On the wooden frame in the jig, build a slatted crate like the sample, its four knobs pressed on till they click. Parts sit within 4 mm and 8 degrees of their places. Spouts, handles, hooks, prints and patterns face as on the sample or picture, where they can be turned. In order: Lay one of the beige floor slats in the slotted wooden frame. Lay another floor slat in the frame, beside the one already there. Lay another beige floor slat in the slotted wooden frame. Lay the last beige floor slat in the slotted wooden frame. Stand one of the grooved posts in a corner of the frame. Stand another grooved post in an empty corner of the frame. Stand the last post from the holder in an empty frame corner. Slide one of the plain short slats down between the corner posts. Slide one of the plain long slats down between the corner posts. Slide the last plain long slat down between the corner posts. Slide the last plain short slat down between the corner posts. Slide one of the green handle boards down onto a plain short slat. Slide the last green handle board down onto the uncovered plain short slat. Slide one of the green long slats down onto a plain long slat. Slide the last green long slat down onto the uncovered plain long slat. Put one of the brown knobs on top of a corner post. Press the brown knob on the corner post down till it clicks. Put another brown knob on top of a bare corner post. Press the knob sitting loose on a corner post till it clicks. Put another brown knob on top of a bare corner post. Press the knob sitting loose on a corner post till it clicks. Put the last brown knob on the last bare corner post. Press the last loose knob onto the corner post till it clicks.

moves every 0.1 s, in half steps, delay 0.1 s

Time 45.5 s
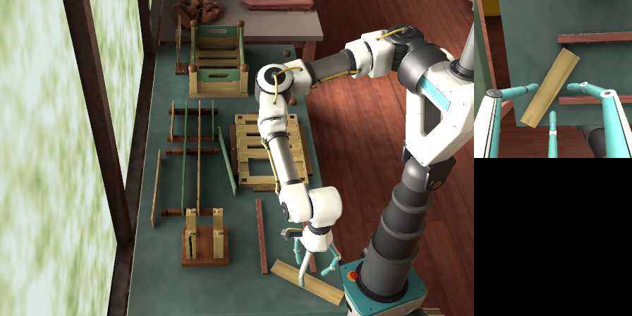C545 R564826463499600498549502587070t500459700i536521699m464521699e536725544

R504516495
R502516499
R502516501
R502514499
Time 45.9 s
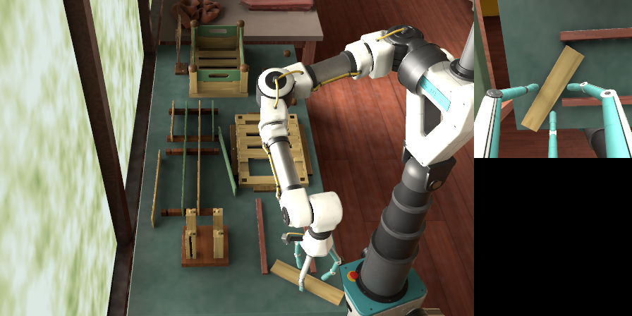C545 R564829463499600498550502587070t500459700i536521699m464521699e537727543

R502510499
hold
hold
Rt500506500
hold
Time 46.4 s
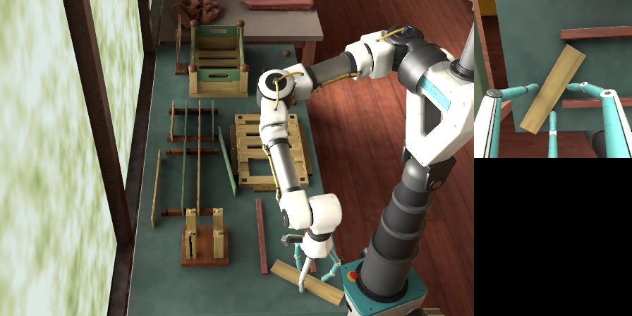C545 R564830462499600498550502587070t500459700i536521699m464521699e537728543

Rt500506500
Rt500505500
Rt500505500
Rt500506499
hold
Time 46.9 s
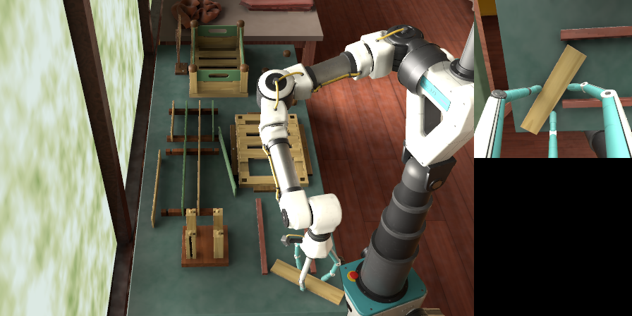C545 R564830462499600498550502587065t500467700i536522699m464521699e537728543

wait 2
R502500499
R502498499
R502496499
R502494499
R502492499
R502488499
R502480499t500502500
